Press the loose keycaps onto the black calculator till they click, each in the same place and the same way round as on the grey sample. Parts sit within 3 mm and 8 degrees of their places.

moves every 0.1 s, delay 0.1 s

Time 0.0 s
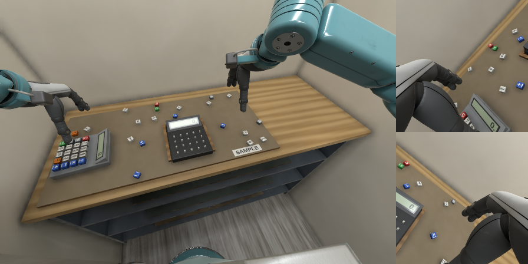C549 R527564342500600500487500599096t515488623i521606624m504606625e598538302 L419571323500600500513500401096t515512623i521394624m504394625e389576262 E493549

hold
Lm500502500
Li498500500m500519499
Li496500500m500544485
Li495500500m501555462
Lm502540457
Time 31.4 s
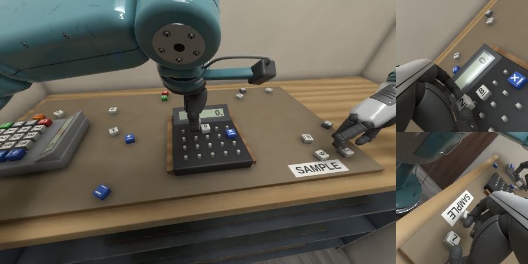C540 R582561310500600500404500473021t517522607i517572608m506544574e626529256 L501550313500600500510500401008t518470607i518439608m507455563e432510290 E500540

L511505490e511485494
L504503497500499500500e504495498
L501500499
hold
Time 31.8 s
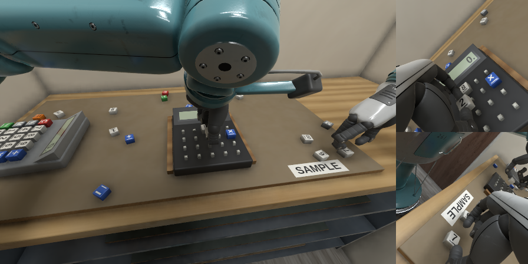C540 R582561311500600500404500473021t517522607i517572608m506544574e626529256 L505552310500600500514500401008t518470607i518439608m507455563e436506289 E500540

hold
L499509499500504499500
L499516499500508499500
L499515500500506500500
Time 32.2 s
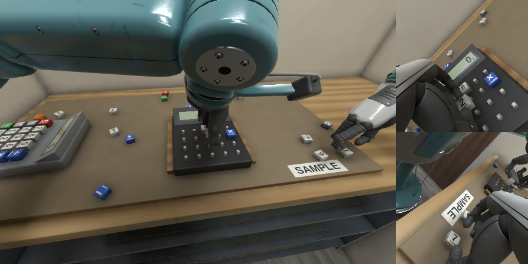C540 R582562311500600500404500473021t517522607i517572608m506544574e626529256 L505554310500600500511500401008t518470607i518439608m507455563e434509290 E500540

L500510500
L500507500
L500506500
hold
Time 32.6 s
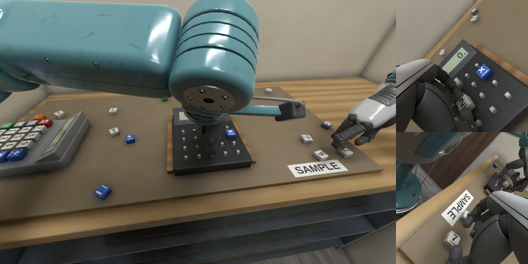C540 R582561311500600500404500473021t517522607i517572608m506544574e626529256 L505558310500600500507500400008t518470606i518439608m507455563e434510290 E500540

hold
hold
hold
L500501500t500499500i501503499
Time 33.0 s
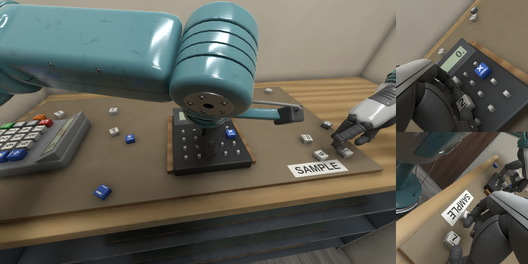C540 R582561311500600500404500473021t517522607i517572608m506544574e626529256 L505559309500600500507500400008t518470606i518439608m507455563e434511290 E500540

L500502500t500499500i500501500
Lt500501500i500499500
Lt500502499i500498499
Lt500503500i500498499
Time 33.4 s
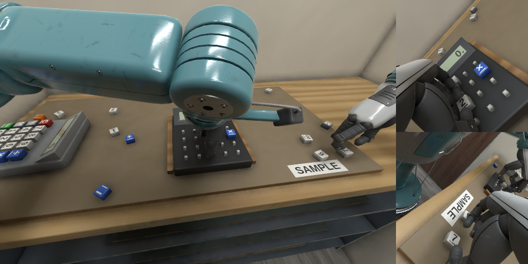C540 R582561311500600500404500473021t517522607i517572608m506544574e626529256 L505559309500600500507500400009t518470607i518438609m507455563e434511291 E500540

L500499500t500504501i500497500
L500495499499500500500t499503500i499496500m500500501
L500491497497500500500t500500499m500501505
L501492492495500500500m500502507
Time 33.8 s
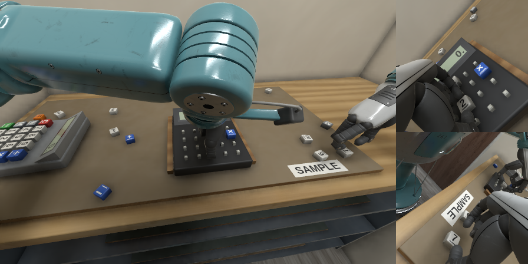C540 R582561311500600500404500473021t517522607i517572608m506544574e626529256 L505558309500600499507499400015t517474607i517434608m507455564e434510290 E500540

L501497489493500500500m500501507
L501506491495500499500i500501500m500500506
L501514497
L500512499499500500500
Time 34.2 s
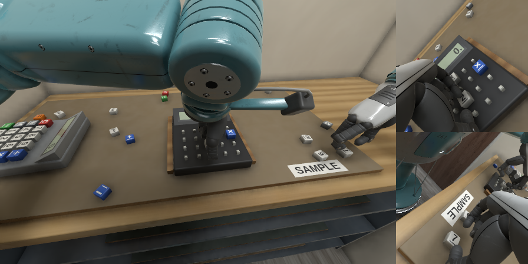C540 R582561311500600500404500473021t517522607i517572608m506544574e626529256 L506558306501600492507492401013t517473606i517433607m507457572e434511291 E500540

hold
L500509498
Li500499503
Li499499504
R500504500t501504500i501495500 L500503498t499505501i498492504m500500501
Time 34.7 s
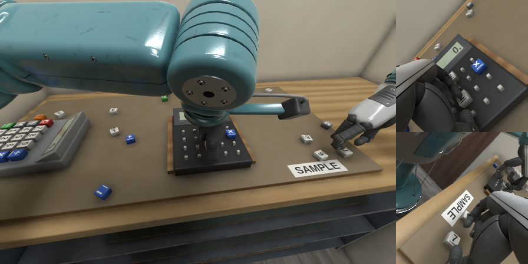C540 R582562311500600500404500473021t517522607i517572608m506544574e626529256 L506558306502600493507493401013t517473606i518434605m507457573e434512291 E500540

R500511500 L500494498i498491504
R500513500i501495500 L498487500498503501500t499504500i498490503e497491496
R500509500500501500500t500502500i500495500 L494483503500508500500i499495501
R500504500t500502500i500495500 L487484505500516500500i500501499
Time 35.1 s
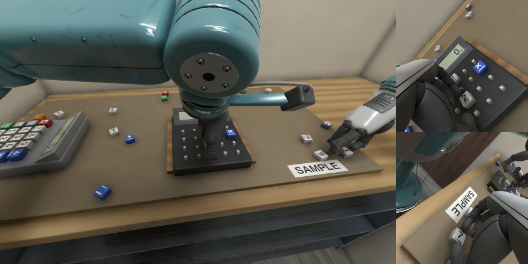C540 R582566311500600500404500473014t517526607i518566608m506544574e627531255 L505554306501600491502491400022t516478606i516425609m507457574e431509290 E500540

Rt500502500i500495500 L478487509500527500500i500503498
Rt500503500i501495500 L471492512501535500500
Rt500504500i501495500 L467496513501540499500i500502499
Rt500499499i500499499 L466499513501542499500i500501500
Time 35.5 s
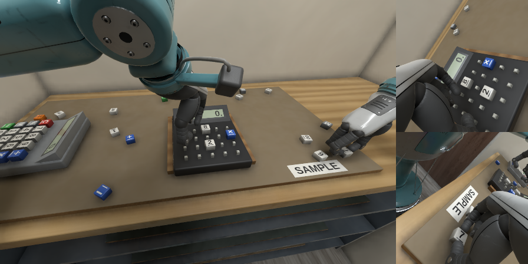C540 R582566311500600500403500474009t517529607i518561609m506544574e627531255 L493550310497600493456493410021t516478606i517427608m507457574e412516288 E500540

Rt500501498i500498498m500500499 L466501513501543499500
Rt501503498i501496498m500500497 L466501513501543499500
R500499500 L466500513501544499500
R496495500500502500500t500504499m500500497 L466500513501544499500
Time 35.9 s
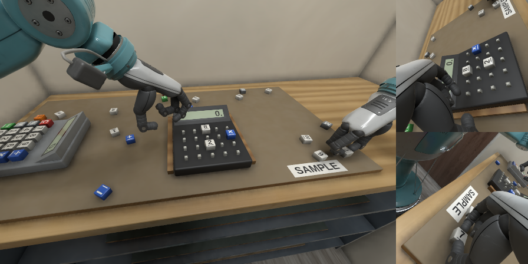C540 R582566311500600500403500474008t518530606i518561608m506544572e627531255 L479550316496600497412495453021t516478606i517428608m507457574e398529283 E500540

R489487502500506500500i501495498m500500497 L466501513501543499500
R476477504500514500500m500500497 L466501513500543499500
R460467506500523500500m500500497 L466501513500544499500e511504509
R448467508500530500500 L466501512500544499500e517499512
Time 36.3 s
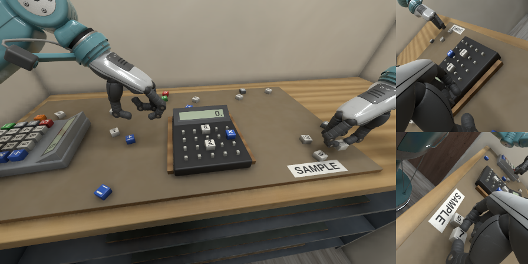C540 R572557312500600500400500494007t518531607i519561608m506544568e626528256 L464550321498600500401498515021t516478606i517428608m507457574e398534284 E500540

R441476509500534500500m500500497 L466502512500544500500e521493512
R440485508500534500500 L469508511500541500500e520487510
R444494507500532501500m500500497 L473516509500535500500e516487508
R447499508501531501500 L477523508500530501500e512485504
